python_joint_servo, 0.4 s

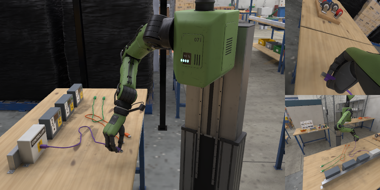R joints -56 51 137 -48 54, 222 -274 61, -6 3 -100, 100 -5 -6, 10, tips 15 34 124, 23 59 125, 6 59 125, -10 42 56. Torso joints 855. Base. Camera 923 391 645, -75 -57 -35, -60 80 -2
arm.servo_j([-0.973, 0.886, 2.390, -0.832, 0.943])
arm.gripper.move(0.010)
arm.move_thumb(0.015, 0.034, 0.124)
arm.move_index(0.023, 0.059, 0.125)
arm.move_middle(0.006, 0.059, 0.125)
arm.move_ring(-0.010, 0.042, 0.056)
torso.move(0.855)
base.move(0.000, 0.000, 0.000)

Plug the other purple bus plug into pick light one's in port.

arm.servo_j([-0.966, 0.890, 2.396, -0.858, 0.956])
arm.gripper.move(0.000)
arm.move_thumb(0.018, 0.060, 0.112)
arm.move_index(0.022, 0.046, 0.120)
arm.move_middle(0.005, 0.046, 0.119)
